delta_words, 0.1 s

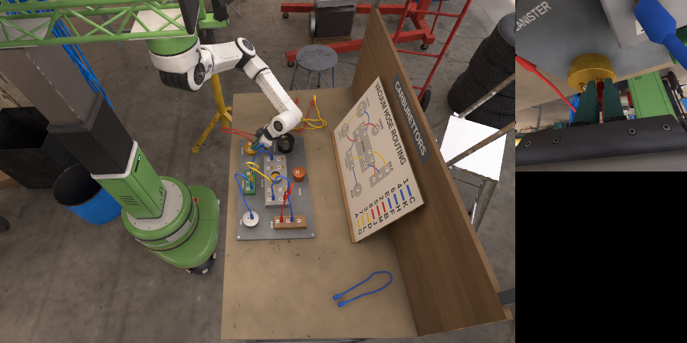R -81 1057 831, -57 81 15, -26 0 -97, 12. Base. Camera 1125, -5 84 55, 100 7 0

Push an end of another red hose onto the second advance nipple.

R down 3 tipaway 0 close 12 B500500500
